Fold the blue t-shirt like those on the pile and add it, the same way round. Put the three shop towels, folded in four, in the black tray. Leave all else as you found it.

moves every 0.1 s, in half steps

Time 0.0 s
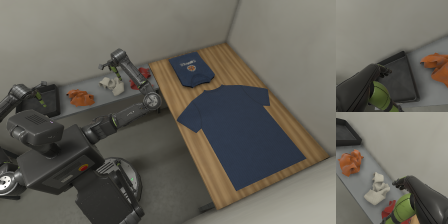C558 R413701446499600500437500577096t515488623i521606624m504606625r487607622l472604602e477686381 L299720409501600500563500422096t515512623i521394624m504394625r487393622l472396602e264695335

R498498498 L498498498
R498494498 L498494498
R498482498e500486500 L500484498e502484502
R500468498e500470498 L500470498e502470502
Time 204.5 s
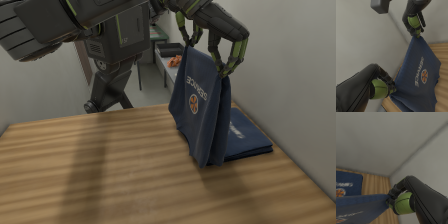C538 R532539342510599497595490471000t519542623i523557627m508549627r488547621l472550609e434517330 L515539396510599496408511537000t514453624i516438627m504441626r488452620l472447609e529483471

R561496525500490500500 L543498520500490500500 B485499477
R565496527498490498500e559490522 L547496522500490500500 B485498477
R567496527498490498500 L547498522500490500500 B485498476
R567496527500490500500 L547498522500490500500 B485498476
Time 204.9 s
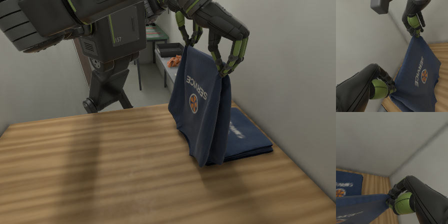C538 R533539343510599497595489472000t519542623i523557627m508549627r488547621l472550609e432516337 L514539397510599496408511537000t514453624i516438627m504441626r488452620l472447609e528484473

R565498527500490500500 L547498520500490498500 B485499476
R565498527500490498500 L549496522500490498500e511502526 B485498476
R565498527500490498500 L547498522500490500500 B485498477
R563496525500490498500 L543496520500490500500 B486498477
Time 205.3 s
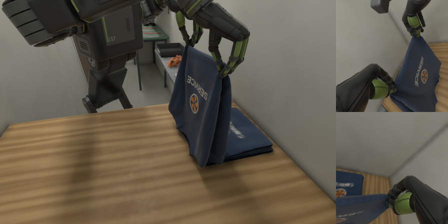C538 R533539343510599498596490472000t519542623i523557627m508549627r488547621l472550609e431515346 L515539397510599496408511537000t514453624i516438627m504441626r488452620l472447609e526485474

R561496525498492498500 L543498520500490500500 B486499478
R559498524500492500500 L543498518500490500500 B486499479
R555498524500492500500 L541498518500490500500 B487498480
R551496524500492498500 L537496518500492500500 B488498481
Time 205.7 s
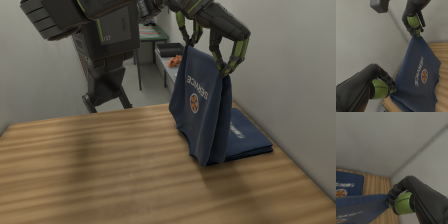C538 R533539344510599498596490472000t519542623i523557627m508549627r488547621l472550609e432515356 L515539398510599497407511536000t514453624i516438627m504441626r488452620l472447609e525487475

R545498518498492498500 L533498515500494500500 B489499483
R541498516498494500500 L529498513500494500500 B490499484
R537496516500494500500 L525498513500494500500 B492499486
R533496515 L522498511500494498500 B493499488
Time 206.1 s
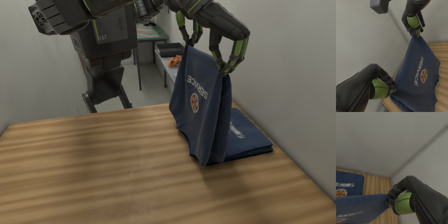C538 R534539344510599497596490473000t519542623i523557627m508549627r488547621l472550609e434514367 L515539398510599497407510536000t514453624i516438627m504441626r488452620l472447609e524488476

R524498511500496498500 L518498507500496498500e502498510 B494499490
R518498509 L512498507500496500500 B495499492
R510496508 L506496506 B496499495
R504496506500498500500 L504496504 B498500497
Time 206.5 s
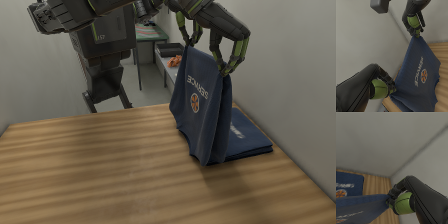C538 R534539344510599497595489472000t519542623i523557627m508549627r488547621l472550609e435513374 L515540398510599497407511536000t514453624i516438627m504441626r488452620l472447609e523488477

hold
R498498502
hold
hold
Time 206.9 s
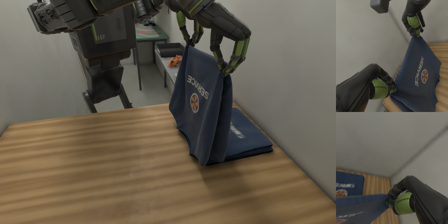C538 R534539344510599497596490473000t519542623i523557627m508549627r488547621l472550609e436513375 L515540398510599497407511536000t514453624i516438627m504441626r488452620l472447609e523488477

hold
hold
hold
hold
